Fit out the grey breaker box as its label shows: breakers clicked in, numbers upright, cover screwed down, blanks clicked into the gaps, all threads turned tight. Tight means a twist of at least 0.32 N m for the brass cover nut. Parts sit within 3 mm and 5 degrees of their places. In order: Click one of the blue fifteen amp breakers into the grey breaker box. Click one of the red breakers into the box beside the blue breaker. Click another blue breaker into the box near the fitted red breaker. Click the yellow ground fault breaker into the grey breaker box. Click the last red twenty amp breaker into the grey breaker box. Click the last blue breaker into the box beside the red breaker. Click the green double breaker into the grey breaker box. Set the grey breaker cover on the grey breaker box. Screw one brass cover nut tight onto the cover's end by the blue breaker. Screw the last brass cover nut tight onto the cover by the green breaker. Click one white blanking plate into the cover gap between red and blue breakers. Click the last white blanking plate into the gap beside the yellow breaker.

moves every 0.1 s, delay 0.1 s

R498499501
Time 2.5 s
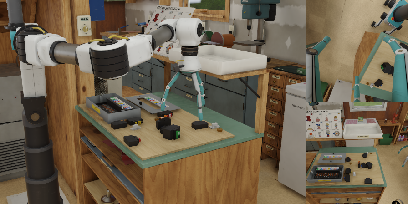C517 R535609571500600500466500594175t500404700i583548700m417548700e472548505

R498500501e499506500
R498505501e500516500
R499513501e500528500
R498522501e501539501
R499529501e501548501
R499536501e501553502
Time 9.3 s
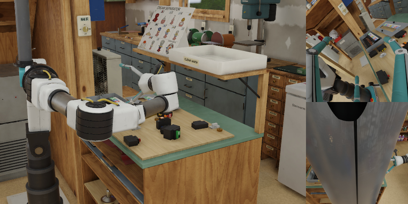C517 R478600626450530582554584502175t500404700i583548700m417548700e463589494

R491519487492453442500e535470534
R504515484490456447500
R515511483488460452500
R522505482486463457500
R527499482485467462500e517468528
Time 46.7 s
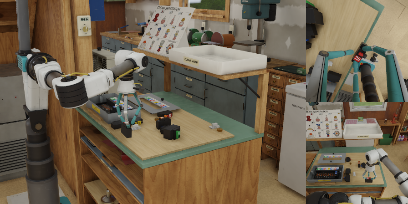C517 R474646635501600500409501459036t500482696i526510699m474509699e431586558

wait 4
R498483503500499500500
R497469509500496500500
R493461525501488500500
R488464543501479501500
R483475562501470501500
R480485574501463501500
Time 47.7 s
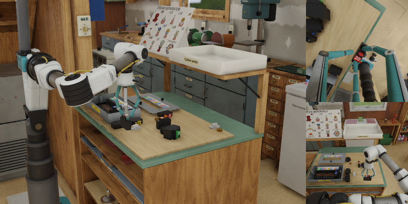C517 R472636642500600501415501448036t500482696i526510699m474509699e440583564

R477493582502459501500
R476496585502457500500
R475497586503457500500
R476497586503457500500
R476497586503457500500
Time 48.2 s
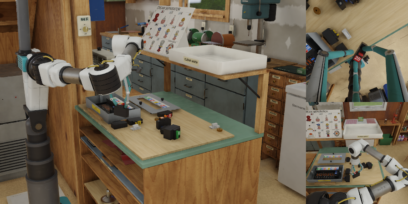C517 R464634670499600502449501414036t500482696i526510699m474509699e460580582

R476498586503457500500e541482576
R476497586504457500500e534481579
R476497585504457499500e527481578
R476497582504459499500
R478498577504461499500
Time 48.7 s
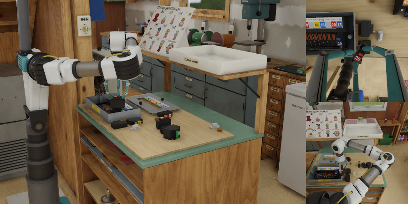C517 R455633702497600504504504400036t500482696i526510699m474509699e476574614

R481502566503467499500
R484508552503473499500
R490520533502483499500
R494531517
R497538505501496500500
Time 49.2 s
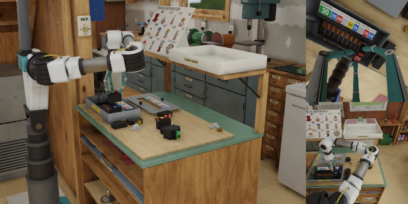C517 R448636727496600506546507412036t500482696i526510699m474509699e480575641

R499539500
R500533498
R500526498
R500519498
R499514499
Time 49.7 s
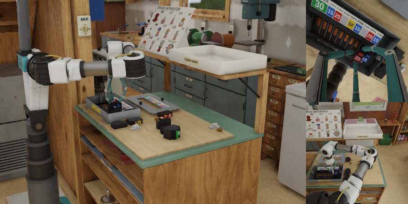C517 R448649728495600506548508413036t500482696i526510699m474509699e481582640

R499513500
R498512500e500504497
R498511500
R498509501
R498511501
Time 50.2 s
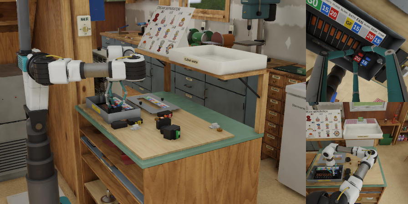C517 R448654727495600507548508413036t500482696i526509698m474509698e481584639

R499512501
R499512501
Ri486499499
Rm515499499
Ri486499499
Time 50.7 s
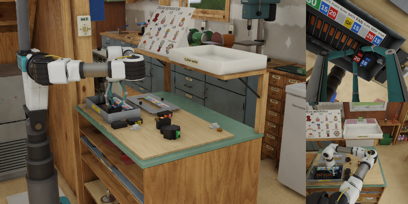C517 R448655727496600507548508413036t500482696i526508697m474508697e481584640

hold
hold
R498511501
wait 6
R498503501i487498499m514498499
R498496501t500498501i489500500m512499500
R498494501t500491502i497504501m504504501
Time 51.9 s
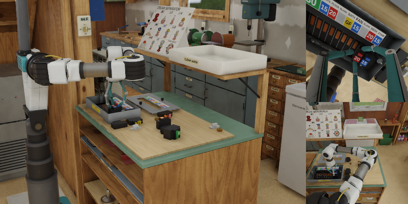C517 R448654727496600506548507413036t500482697i526508697m474508698e481584640

Rt500485503i504508502m497508502
Rt500486502i505509501m496508501
Ri505508501m496508501
Ri502503500m498504500
Rm499501500
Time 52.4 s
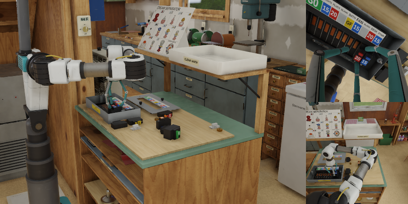C517 R448653727495600507548508413059t500465700i531519699m469519700e481583639

Ri500499500m500499500
Ri500499500
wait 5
R500485499t500494500i504503500m495503500
R504471495500499500500t500489500i509506500m490506500
R516462485501497500500t500485500i513508500m487508500
R530465472501493501500t500484500i515508500m486508500
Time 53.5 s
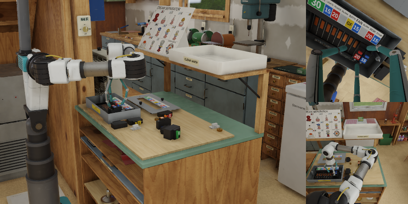C517 R449647726495600507549508413081t500453700i540523699m460523700e481581637

R546475459502490502500t500488500i511506500m490506500
R556486449502487503500t500494500e487504435
R562494443502486503500e483506432
R564498441502485502500
R565499441502485502500
